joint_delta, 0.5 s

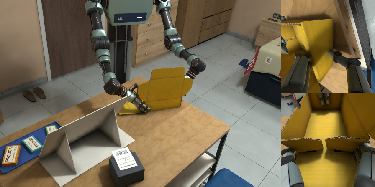R joints 47 3 28 55 -82 -14, 629 -86 26, 2 79 -61, 100 -1 1, 126, tips 0 -92 135, 12 76 144, -12 73 146. L joints 35 4 57 41 -86 -98, 627 136 28, 12 -60 -79, 14 80 -58, 4, tips 0 7 141, 12 -14 146, -12 -13 146. Torso joints 767. Base. Camera 1807 -626 955, -76 34 -56, 36 93 7

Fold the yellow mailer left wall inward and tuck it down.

R498501496500505498500t500516508i500488505m500491503 L506510478541498483507t500504501i500496500m500496501 B500500500
